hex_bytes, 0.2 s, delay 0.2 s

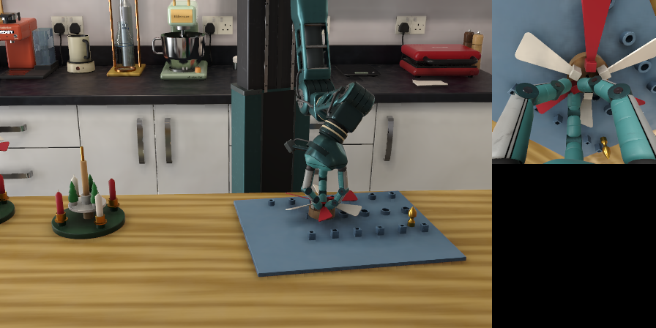R 180 550 1223, 0 100 0, 89 0 46, 10, tips 0 -13 151, 12 7 151, -11 6 151. Base. Camera 600, 0 35 94, 100 -1 0

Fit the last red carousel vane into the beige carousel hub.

7F88238068107EF64AFFF8008008008017F4801800800800800800800
